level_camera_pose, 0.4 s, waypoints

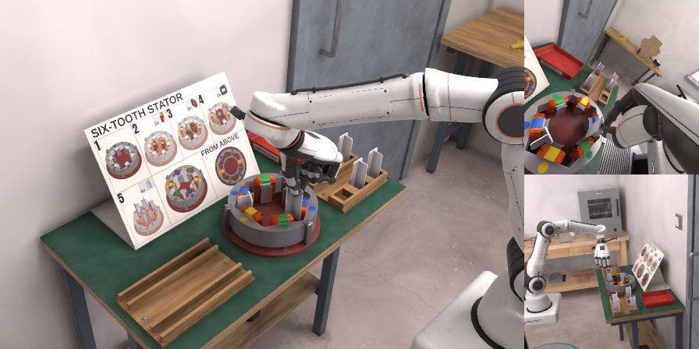R 125 808 998, 0 100 1, 75 -1 67, 0, tips 29 57 176, 30 75 177, 8 57 91, -14 53 84, -30 54 77. Base. Camera 961, 3 61 79, 100 -4 0
R531702499500600501575499567000t500500500i500500500m500500500r500500500l500500500 B500500500

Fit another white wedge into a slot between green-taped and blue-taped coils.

R531704500500600501575500567000t502511496i499490496r499500499l500500501
